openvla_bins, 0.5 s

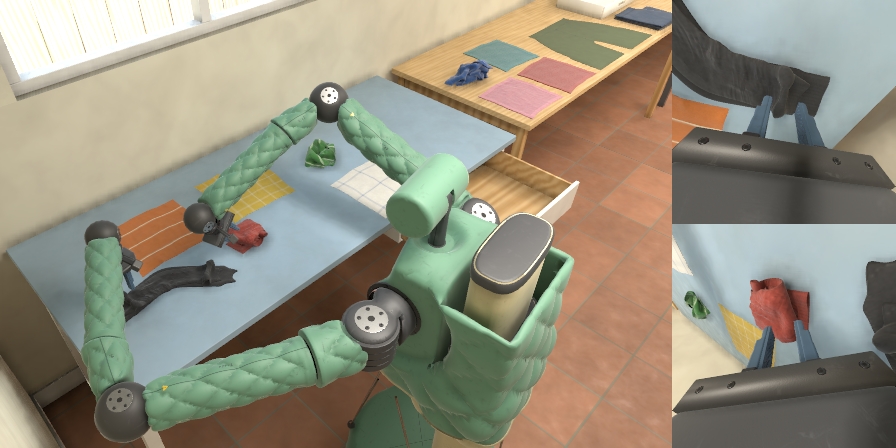R -326 32 1715, 27 23 93, -35 93 -12, 29. L -605 190 1551, 1 75 66, -57 55 -61, 34. Base. Camera 2031, -1 -75 -66

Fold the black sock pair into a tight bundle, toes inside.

123 127 109 100 150 176 79 128 128 128 128 128 128 78 128 128 128
